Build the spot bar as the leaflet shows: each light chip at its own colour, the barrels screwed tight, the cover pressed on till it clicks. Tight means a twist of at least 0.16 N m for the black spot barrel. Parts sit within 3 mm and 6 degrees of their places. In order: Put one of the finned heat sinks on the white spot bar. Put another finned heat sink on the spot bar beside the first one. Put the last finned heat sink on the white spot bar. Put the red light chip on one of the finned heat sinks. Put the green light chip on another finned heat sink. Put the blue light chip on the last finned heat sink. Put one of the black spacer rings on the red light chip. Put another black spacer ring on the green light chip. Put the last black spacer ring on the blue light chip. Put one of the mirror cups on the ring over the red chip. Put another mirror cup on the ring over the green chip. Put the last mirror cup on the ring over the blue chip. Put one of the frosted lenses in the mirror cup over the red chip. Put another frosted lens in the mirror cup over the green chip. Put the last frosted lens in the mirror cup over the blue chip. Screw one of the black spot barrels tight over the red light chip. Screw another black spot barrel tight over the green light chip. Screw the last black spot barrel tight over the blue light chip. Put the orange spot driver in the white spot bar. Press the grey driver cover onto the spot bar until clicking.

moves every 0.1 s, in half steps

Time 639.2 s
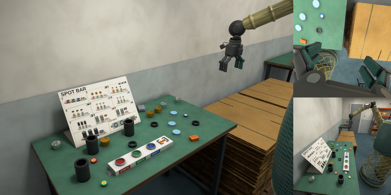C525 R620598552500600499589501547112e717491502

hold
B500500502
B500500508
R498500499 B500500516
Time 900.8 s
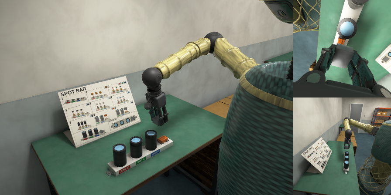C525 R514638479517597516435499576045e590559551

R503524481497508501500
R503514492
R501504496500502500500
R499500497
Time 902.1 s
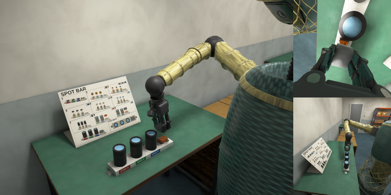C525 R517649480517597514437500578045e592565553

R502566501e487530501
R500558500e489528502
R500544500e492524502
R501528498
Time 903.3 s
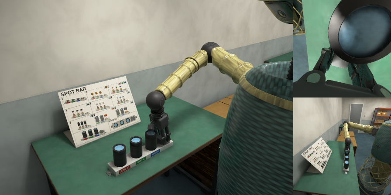C525 R518665480517597514437500578045e588573553

R500514500
R500520500
R500524500
R500526500
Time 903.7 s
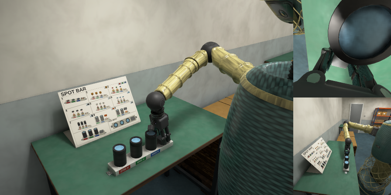C525 R518666480517597515437499578045e587573553

hold
R500520500e500518500
R500516500
R500514500
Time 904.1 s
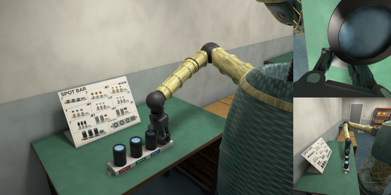C525 R518666480517597515437499578045e588574553

hold
hold
R500510500
R500506500
R500500500
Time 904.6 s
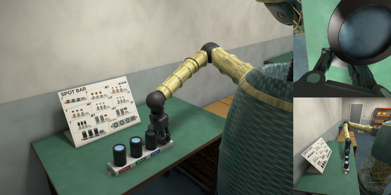C525 R518666480517597515437499578045e588574553

R500496500
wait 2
R500498500
R500500500498498499513
hold
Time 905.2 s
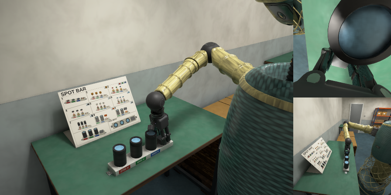C525 R518666480517597514437500578048e588573553

R500500500500500500500
R498500499
R499498497
R499484497496500502500
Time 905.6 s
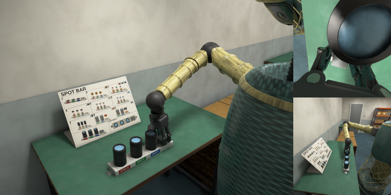C525 R518666480518597514437500578058e588573553

R500464500495500504500
R500438500494500508500e540480505
R498416499492500512500e555478508
R498406499489500512500e560474507
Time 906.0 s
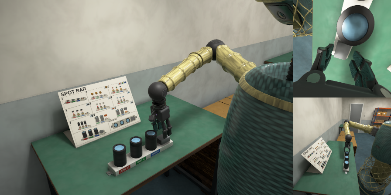C525 R518653480511599510437500578058e597569554

R498402499489500512500e560470504
R498410499489500512500e553474499
R498422499491500511500e546480499
R498444499493500507500e527492499
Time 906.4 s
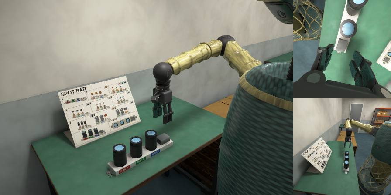C525 R517635480503600503437499578058e609563554

R498464499495500504500
R498484499
hold
hold
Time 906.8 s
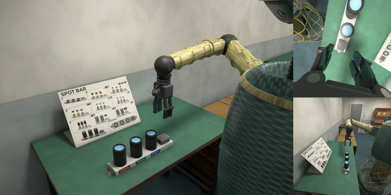C525 R517628480500600500437500578058e611563554

hold
hold
hold
hold
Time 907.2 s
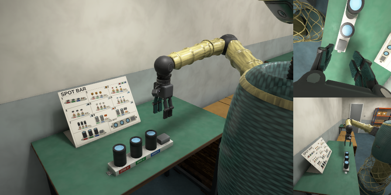C525 R517628480500600500437500578058e611563554

hold
hold
hold
hold
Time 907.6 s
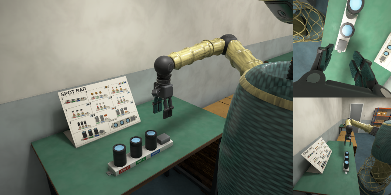C525 R517628480500600500437500578058e611563554

done
